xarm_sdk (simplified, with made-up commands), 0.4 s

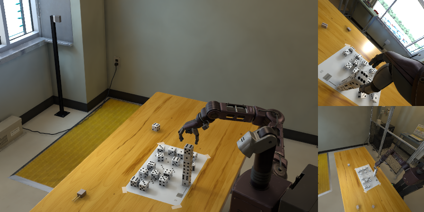R 501 -247 255, 0 -1 -100, 97 25 0, 57, tips 13 4 105, 20 74 105, 6 74 105, -8 34 55, -18 33 50. Base. Camera -345 1080 1261, 54 -70 -47, -78 -62 2
arm.set_servo_cartesian([501.3, -247.4, 254.9, 179.8, 0.4, 104.7])
arm.set_gripper_position(600)
arm.move_thumb(12.9, 4.3, 104.6)
arm.move_index(20.4, 73.7, 105.2)
arm.move_middle(5.5, 73.8, 104.9)
arm.move_ring(-8.3, 33.9, 55.1)
arm.move_little(-18.2, 33.3, 49.8)
base.move(0.0, 0.0, 0.0)

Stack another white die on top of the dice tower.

arm.set_servo_cartesian([501.2, -247.1, 276.1, 179.9, 0.5, 104.7])
arm.move_thumb(13.0, 4.4, 104.6)
arm.move_index(20.3, 73.5, 105.3)
arm.move_middle(5.5, 74.2, 104.9)
arm.move_ring(-8.3, 34.0, 55.3)
arm.move_little(-18.2, 33.8, 49.3)
